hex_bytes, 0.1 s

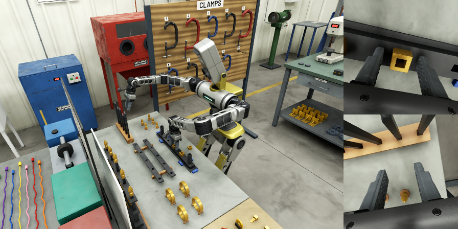R -377 832 1443, -29 94 -17, -52 0 86, 40. L -21 980 1148, -1 100 0, -51 0 86, 50. Base. Camera 1019, -2 53 85, 100 4 0

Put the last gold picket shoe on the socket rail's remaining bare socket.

800800800800800800A387D77EE7667FE7FA81C8C9800800800
